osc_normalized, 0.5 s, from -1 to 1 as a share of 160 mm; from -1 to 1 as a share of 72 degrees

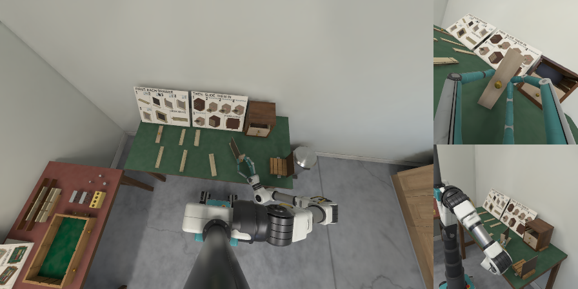R 420 -140 93, 87 49 1, 49 -87 2, 28, tips 0 -34 198, 6 13 195, -1 13 192. Base. Camera 32 -3 1181, 40 5 -92, 12 -99 -1

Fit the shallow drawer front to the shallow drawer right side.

[0.001, 0.000, -0.003, -0.021, 0.012, 0.002, 0.85, 0.000, 0.000, 0.000, -0.007, 0.000, -0.001, 0.011, 0.000, -0.001, 0.000, 0.000, 0.000]
